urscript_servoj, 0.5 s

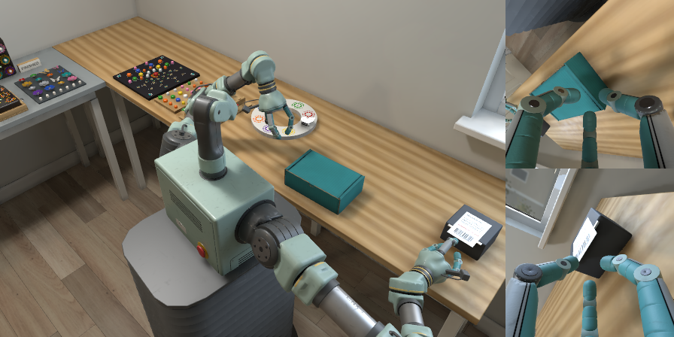R joints -18 83 -13 125 -27 -43 -56, 505 -425 69, 99 5 -15, -14 -1 -99, 31, tips 0 -24 147, 20 12 147, -20 12 147. L joints 69 48 -38 115 -125 134 108, 423 197 160, 0 -42 -91, 0 91 -42, 28, tips 0 22 147, 19 -11 146, -19 -11 146. Torso joints 246. Base. Camera -368 -667 1032, 46 59 -66, 78 -63 -3
servoj([-0.3066, 1.4432, -0.2203, 2.1829, -0.4675, -0.7435, -0.9853]) # right
rq_move(199) # right
set_thumb([0.000, -0.024, 0.147]) # right
set_index([0.020, 0.012, 0.147]) # right
set_middle([-0.020, 0.012, 0.147]) # right
servoj([1.2101, 0.8353, -0.6613, 2.0147, -2.1890, 2.3371, 1.8853]) # left
rq_move(205) # left
set_thumb([0.000, 0.022, 0.147]) # left
set_index([0.019, -0.011, 0.146]) # left
set_middle([-0.019, -0.011, 0.146]) # left
set_torso([0.246])
set_base([0.000, 0.000, 0.0000])

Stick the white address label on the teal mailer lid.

servoj([-0.0567, 1.3531, -0.3562, 2.1097, -0.3365, -0.6510, -1.2017]) # right
rq_move(217) # right
set_thumb([0.000, -0.019, 0.147]) # right
set_index([0.015, 0.009, 0.147]) # right
set_middle([-0.015, 0.009, 0.147]) # right
servoj([1.2104, 0.8349, -0.6622, 2.0135, -2.1893, 2.3370, 1.8846]) # left
set_middle([-0.019, -0.011, 0.147]) # left
set_base([0.000, 0.000, 0.0001])
